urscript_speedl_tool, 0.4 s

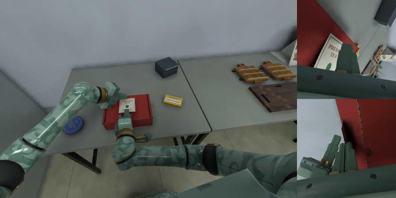R -99 487 319, -12 25 96, 2 97 -25, 0. L -120 477 405, 56 66 50, 49 -76 44, 0. Base. Head -15 51. Camera 1331, 0 77 63, 100 0 0

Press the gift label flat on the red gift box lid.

speedl(in_tool([0.000, 0.023, -0.003, 0.00, 0.00, 0.00]), a=5) # right
rq_move(223) # right
speedl(in_tool([-0.016, -0.019, 0.046, -0.01, 0.00, 0.01]), a=5) # left
rq_move(255) # left
set_base([0.000, 0.000, 0.000])
set_head([0.00, 0.00])
